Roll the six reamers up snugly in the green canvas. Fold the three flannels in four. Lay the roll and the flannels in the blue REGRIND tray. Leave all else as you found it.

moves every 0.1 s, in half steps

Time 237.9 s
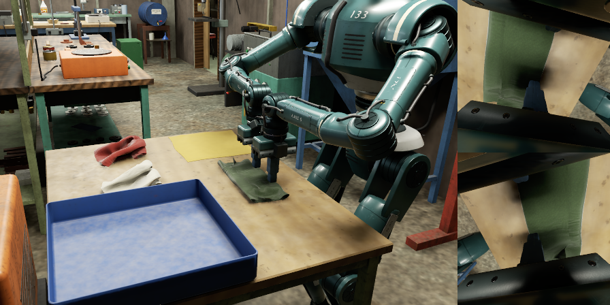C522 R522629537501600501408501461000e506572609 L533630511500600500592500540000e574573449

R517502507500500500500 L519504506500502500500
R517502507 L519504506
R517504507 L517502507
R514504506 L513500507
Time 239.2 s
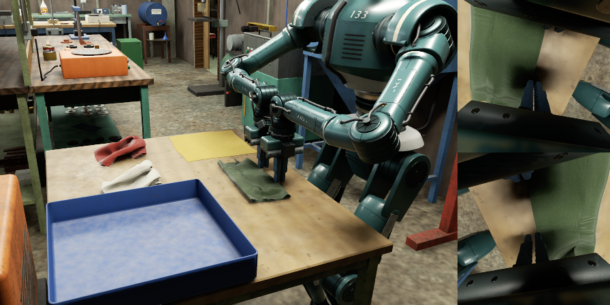C522 R527631539501600501408501461007e507573610 L538631513500600500592500539005e575574449

R501482502499500503532 L502484499500500500535
R496472504 L500474496
R487468504 L496468487500498500500
R471466505 L484468472
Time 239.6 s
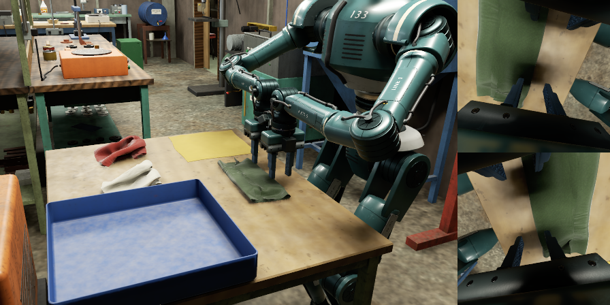C522 R526625540499600500408499461044e506571611 L538626512500600500592500539044e575572447

R451466505 L473470455
R435472504 L460476442
R428480503 L452484435
R429492502 L449492438
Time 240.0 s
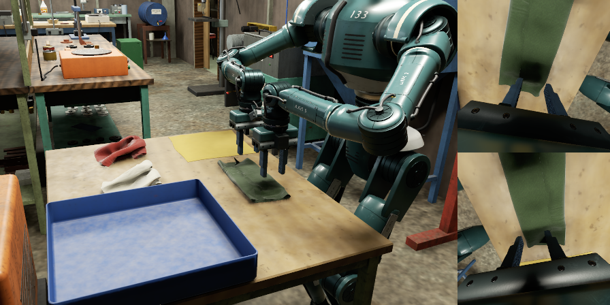C522 R514619541499600500408500461044e503566614 L531621500500600500592500540044e577567442

R437498500500498500500 L456500448
R457502499 L466502463
R475502499 L481502480
R488502499 L492502493
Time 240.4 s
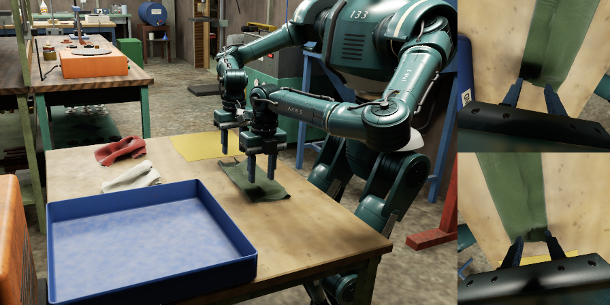C522 R504619540500600500408500460044e502564615 L524620492500600500592500540044e577565441

L498502496
hold
hold
hold
R501500502500502500486 L500500500500500500460
